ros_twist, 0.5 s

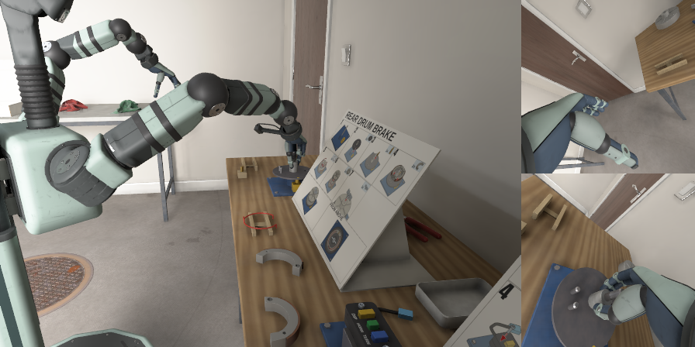R 664 -252 79, 2 0 -100, 95 32 1, 19, tips 12 24 104, 20 56 105, 6 56 105, -8 36 46. L 525 252 262, 0 0 -100, -100 0 0, 81, tips 13 10 103, 18 -89 104, 3 -89 105, -11 -90 102. Base. Camera -138 -961 421, 64 69 -33, 73 -68 0

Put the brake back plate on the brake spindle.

right_twist: {linear: {x: -0.002, y: 0.000, z: -0.029}, angular: {x: 0.00, y: 0.00, z: -0.01}}
right_gripper: {position: 0.005}
right_thumb: {thumb_x: 0.000, thumb_y: 0.000, thumb_z: 0.000}
right_index: {index_x: 0.000, index_y: 0.000, index_z: 0.000}
right_middle: {middle_x: 0.000, middle_y: 0.000, middle_z: 0.000}
right_ring: {ring_x: 0.000, ring_y: 0.000, ring_z: 0.000}
left_twist: {linear: {x: 0.000, y: 0.001, z: -0.001}, angular: {x: 0.00, y: 0.00, z: 0.00}}
left_gripper: {position: 0.081}
left_thumb: {thumb_x: 0.000, thumb_y: 0.000, thumb_z: 0.000}
left_index: {index_x: 0.000, index_y: 0.000, index_z: 0.000}
left_middle: {middle_x: 0.000, middle_y: 0.000, middle_z: 0.000}
left_ring: {ring_x: 0.000, ring_y: 0.000, ring_z: 0.000}
cmd_vel: {linear: {x: 0.000, y: 0.000}, angular: {z: 0.000}}
